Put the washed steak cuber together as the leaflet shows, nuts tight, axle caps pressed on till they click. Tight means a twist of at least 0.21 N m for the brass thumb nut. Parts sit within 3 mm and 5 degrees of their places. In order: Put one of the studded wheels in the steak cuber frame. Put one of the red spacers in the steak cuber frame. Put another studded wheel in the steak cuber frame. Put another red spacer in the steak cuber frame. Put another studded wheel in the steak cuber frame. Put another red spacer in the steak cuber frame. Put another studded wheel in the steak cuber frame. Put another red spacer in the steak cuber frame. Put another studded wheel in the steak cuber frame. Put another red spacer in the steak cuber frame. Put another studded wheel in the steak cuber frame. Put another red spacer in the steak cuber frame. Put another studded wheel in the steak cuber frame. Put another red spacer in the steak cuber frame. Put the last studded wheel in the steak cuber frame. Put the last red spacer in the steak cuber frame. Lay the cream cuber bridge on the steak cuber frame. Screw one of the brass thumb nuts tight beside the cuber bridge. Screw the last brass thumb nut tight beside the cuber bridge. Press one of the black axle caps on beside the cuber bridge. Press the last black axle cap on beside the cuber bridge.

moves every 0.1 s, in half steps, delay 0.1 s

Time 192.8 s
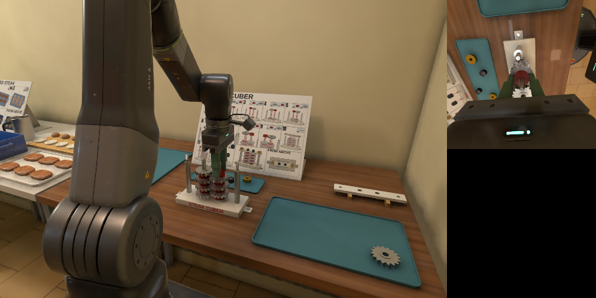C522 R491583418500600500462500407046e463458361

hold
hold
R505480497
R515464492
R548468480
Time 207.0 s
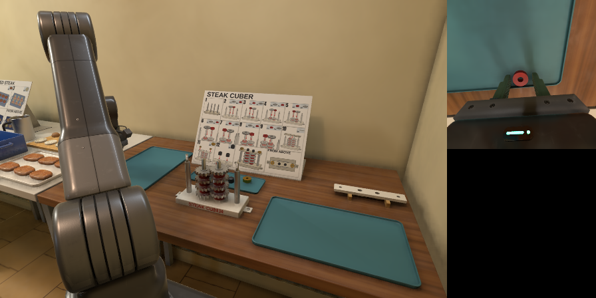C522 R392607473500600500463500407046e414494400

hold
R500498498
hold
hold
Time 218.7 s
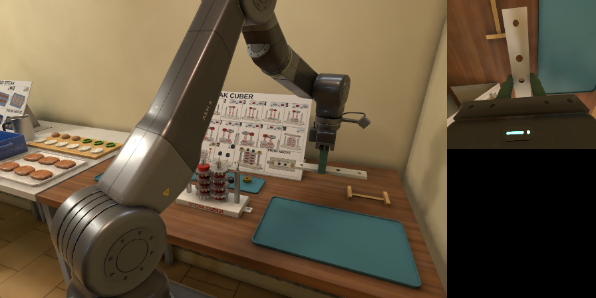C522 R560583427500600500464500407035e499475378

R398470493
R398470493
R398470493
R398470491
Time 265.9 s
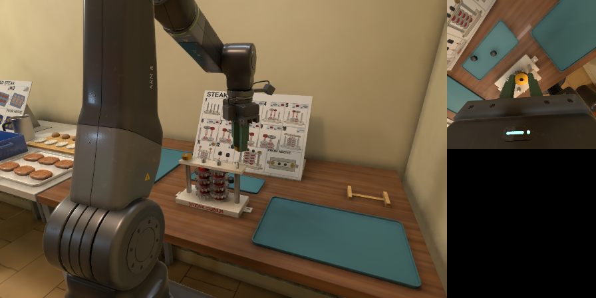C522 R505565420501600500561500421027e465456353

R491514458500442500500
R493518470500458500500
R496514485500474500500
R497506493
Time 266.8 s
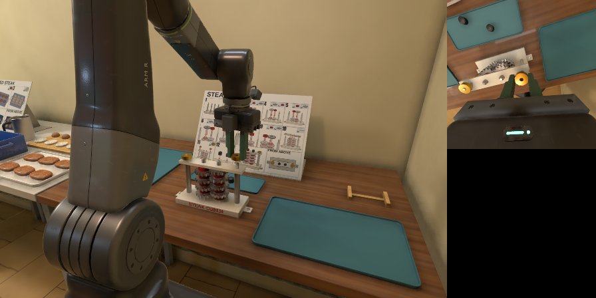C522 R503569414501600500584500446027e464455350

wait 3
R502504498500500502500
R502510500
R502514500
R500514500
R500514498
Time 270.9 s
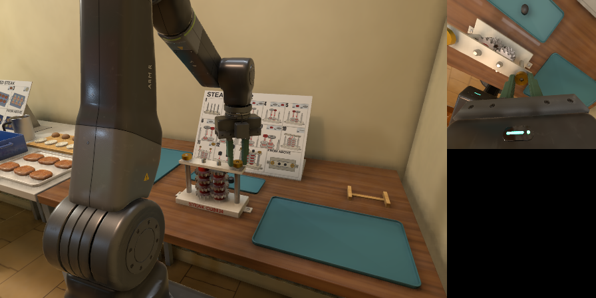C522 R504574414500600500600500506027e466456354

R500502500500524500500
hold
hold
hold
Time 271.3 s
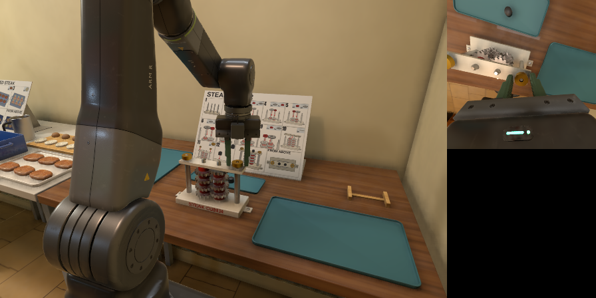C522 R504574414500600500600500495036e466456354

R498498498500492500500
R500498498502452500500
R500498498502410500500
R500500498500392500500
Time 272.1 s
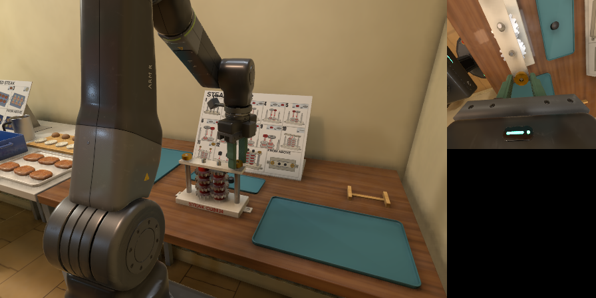C522 R504574413500600500542500591036e466456354

R500500500500388500500
R500500498500388500500
R500498498500388500500
R498498500500388500500
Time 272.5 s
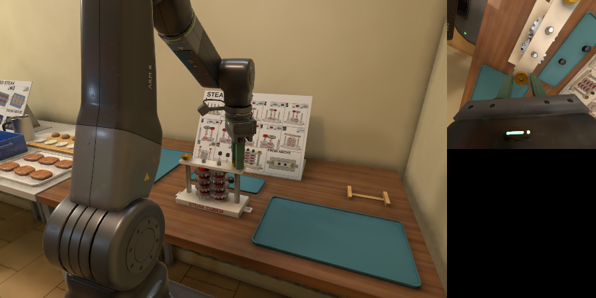C522 R504574414500600500460500592036e466456354

R498500500500388500500
R500500498500388500500
R500500498500388500500
R500498498500388500500
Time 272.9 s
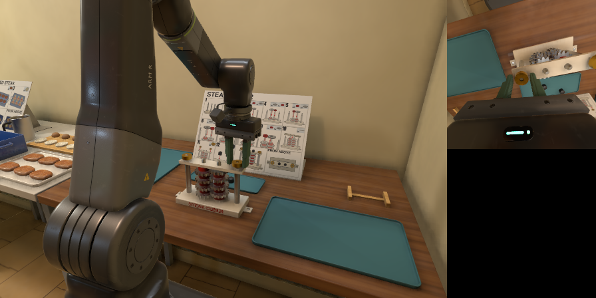C522 R504574414500600500405500530036e466456354

R498498500500388500500
R500498500500388500500
R500500498500388500500
R500500498500388500500
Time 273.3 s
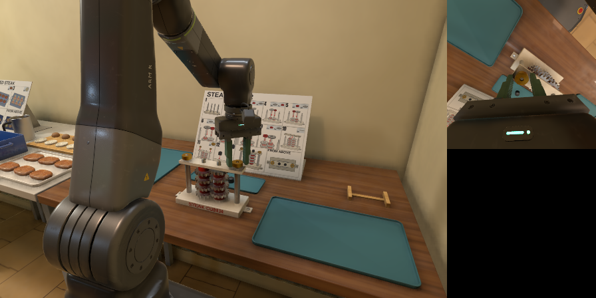C522 R504574414500600500414500449036e466456354

R498500498500388500500
R498500500500388500500
R500498500500388500500
R500498500500388500500
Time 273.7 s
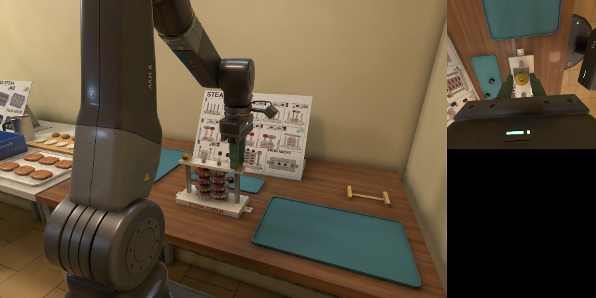C522 R504574414500600500482500402036e466456354

R500500498500388500500
R498500498500388500500
R498498498502396500482
R500498498502436500500
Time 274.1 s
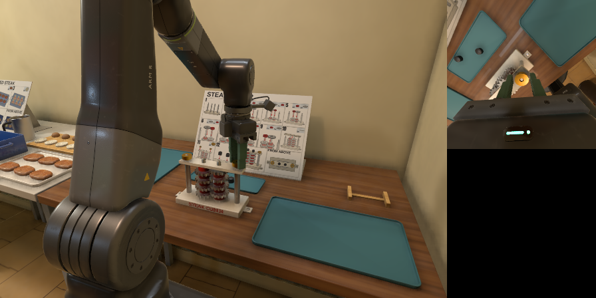C522 R504574414500600500560500420036e466456354

R500500498500478500500
R500500500
hold
hold
R500500500500548500500
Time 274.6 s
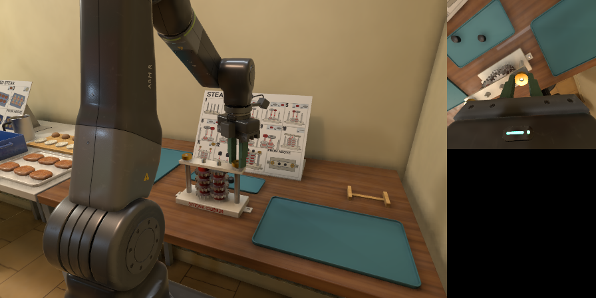C522 R504574414500600500567500426027e466456354

R500500500500594500500
R500500500500610500500
R500500500500612500500
R500500500500612500500
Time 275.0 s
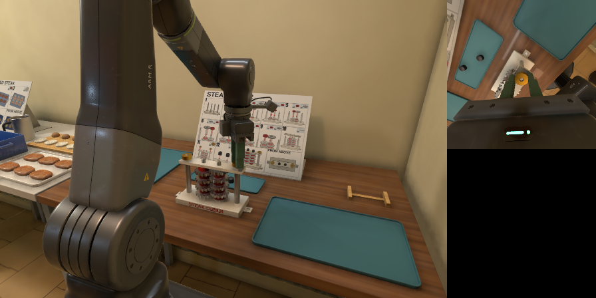C522 R504574414500600500508500400027e466456354

R500500500500612500500
R500500500500612500500
R500500500500612500500
R500500500500612500500
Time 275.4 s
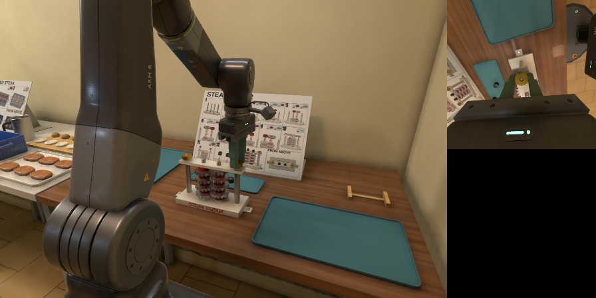C522 R504574413500600500430500428027e466456354

R500500500500612500500
R500500500500612500500
R500500500500612500500
R500500500500612500500
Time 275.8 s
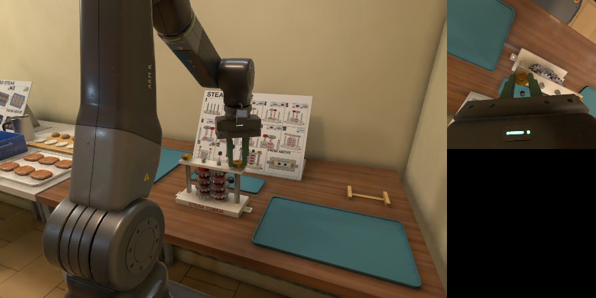C522 R504574413500600500400500505027e466456354

R500500500500612500500
R500500500500612500500
R500500500500612500500
R500500500500612500500
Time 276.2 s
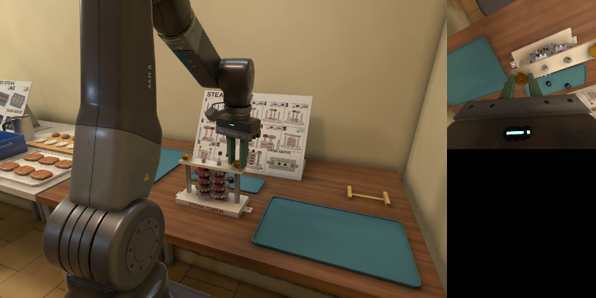C522 R504574413500600500437500578027e466456354

R500500500500612500500
R500500500500612500500
R500500500500612500500
R500500500500612500500
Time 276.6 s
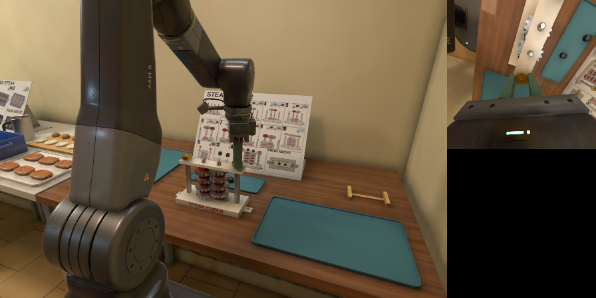C522 R504574414500600500516500599027e466456354

R500500500500612500500
R500500500500612500500
R500500500500612500500
R500500498500612500500
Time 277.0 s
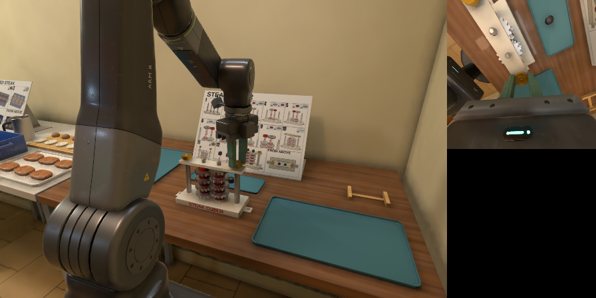C522 R504574414500600500585500553027e466456354

R500500498500604500510
R500500498500566500509
R500500498500524500500
hold
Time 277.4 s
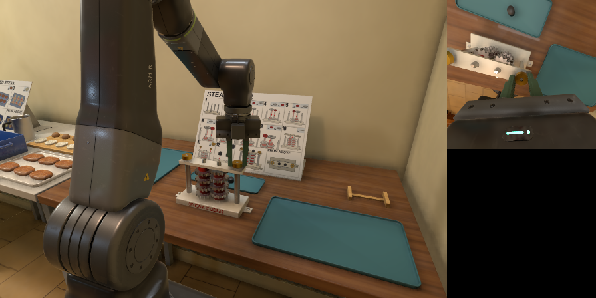C522 R504574414500600500600500495035e466456354

R500500500500492500500
R500500500500452500500
R500500500500410500500
R498498498500392500500
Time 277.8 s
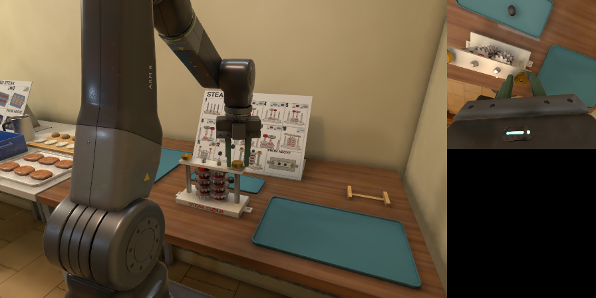C522 R504575414500600500598500519036e466456354

R498498498500388500500
R500498498500388500500
R500500500500388500500
R500500500500388500500
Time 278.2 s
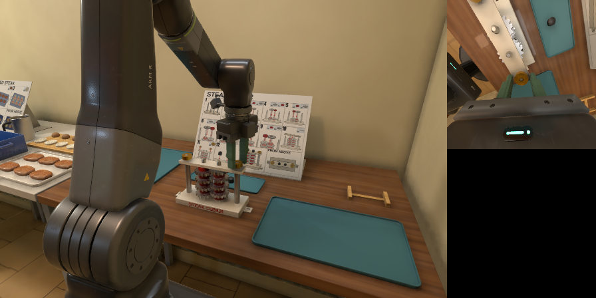C522 R504574414500600500551500586036e466456354

R498500498500388500500
R498498498500388500500
R500498500500388500500
R500500500500388500500
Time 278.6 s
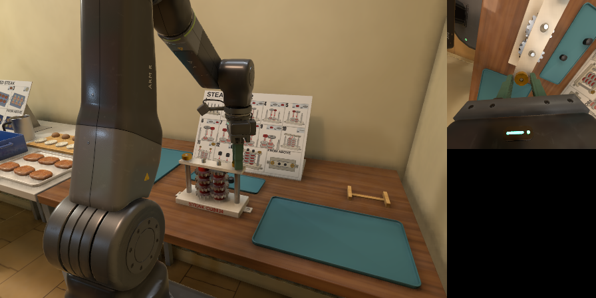C522 R504574414500600500469500595036e466456354

R500500498500388500500
R500498498500388500500
R500498498500388500500
R498500500500388500500
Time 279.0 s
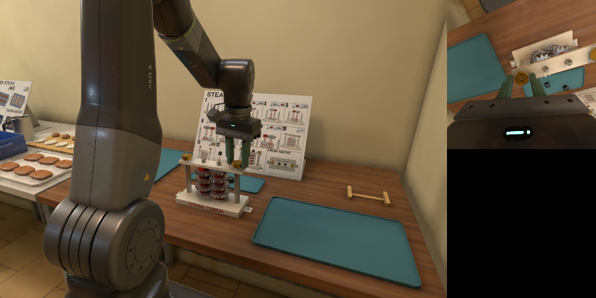C522 R504574414500600500408500540036e466456354

R498500500500388500500
R500500498500388500500
R500498498500388500500
R500498498500388500500
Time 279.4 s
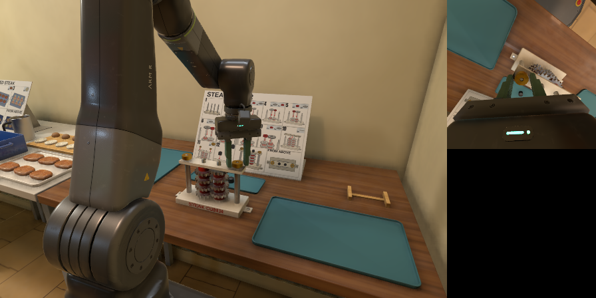C522 R504575414500600500409500458036e466456354

R498498500500388500500
R498500500500390500500
R500500498500388500500
R500500498500388500500
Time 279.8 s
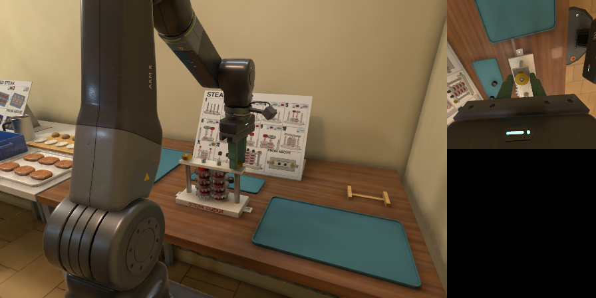C522 R504574414500600500471500404036e466456354

R500498498500388500500
R498498500500388500500
R498500500502396500482
R500500498502436500500
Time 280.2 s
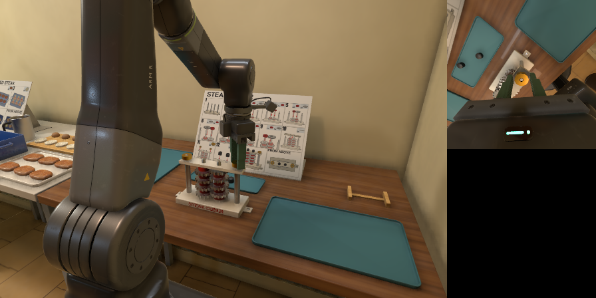C522 R504574414500600500552500414036e466456354

R500498498500478500500
hold
hold
hold
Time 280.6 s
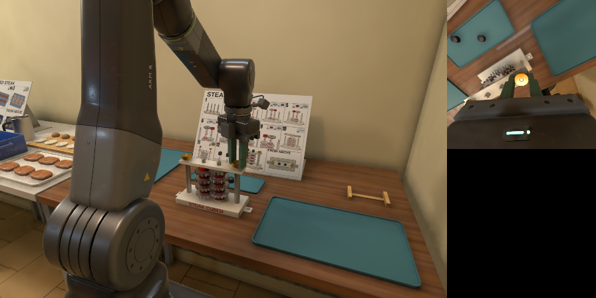C522 R504574414500600500567500426027e466456354

R500500498500500500500
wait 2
R500500498500546500500
R500500500500594500500
R500500500500610500500
R500500500500612500500
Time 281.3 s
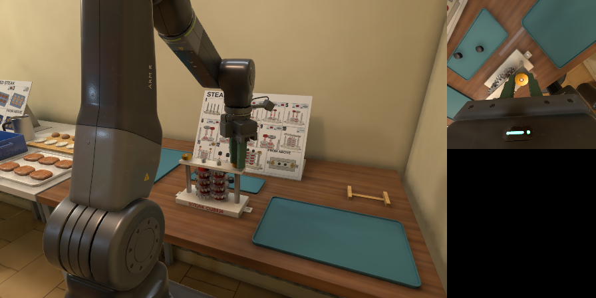C522 R504574414500600500528500404027e466456354

R500500500500612500500
R500500500500612500500
R500500500500612500500
R500500500500612500500
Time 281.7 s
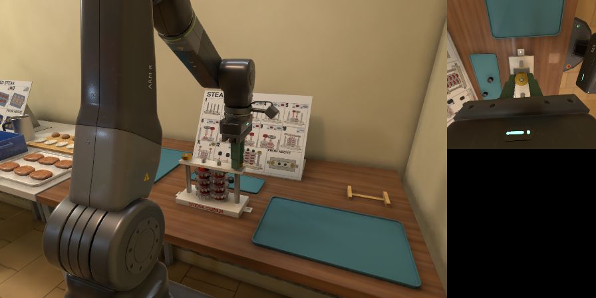C522 R504574413500600500447500415027e466456354

R500500500500612500500
R500500500500612500500
R500500500500612500500
R500500500500612500500
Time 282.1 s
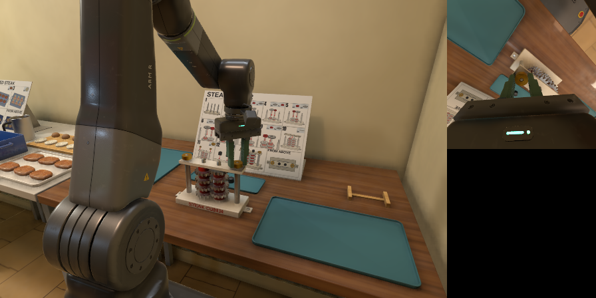C522 R504574413500600500401500483027e466456354

R500500500500612500500
R500500500500612500500
R500500500500612500500
R500500500500612500500
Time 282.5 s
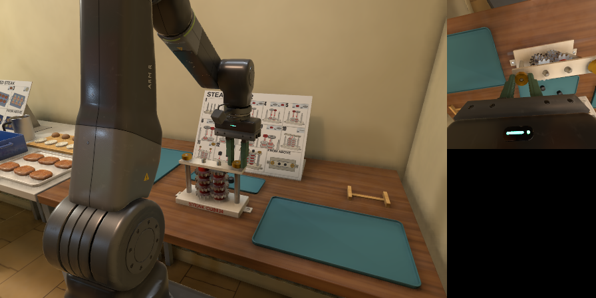C522 R504575413500600500422500563027e466456354

R502500500500612500500
R502500500500612500500
R502500500500612500500
R502500500500612500500
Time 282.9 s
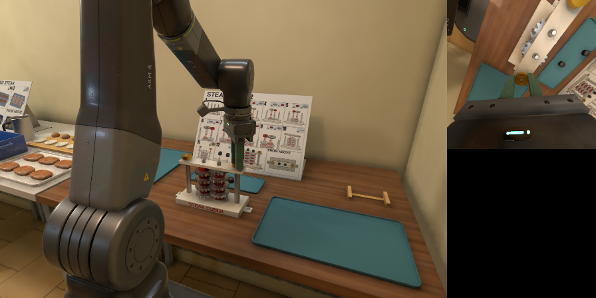C522 R503575413500600500495500600027e466456354

R502500500500612500500
R502500500500612500500
R502500498500612500500
R500500498500612500500
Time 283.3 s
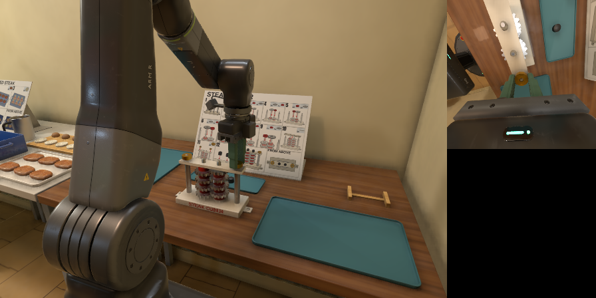C522 R504575414500600500571500570027e466456354

R500500498500612500500
R500500498500606500510
R500500498500566500509
R500500498500524500500
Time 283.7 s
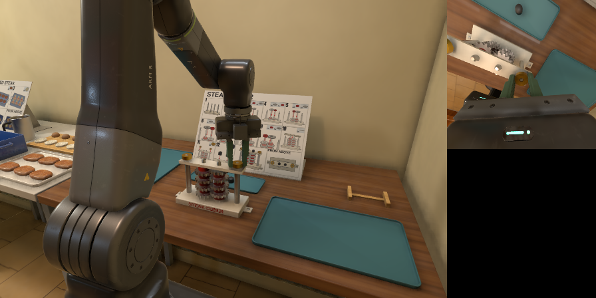C522 R504575414500600500600500499027e466456354

hold
hold
hold
R500500500500490500500
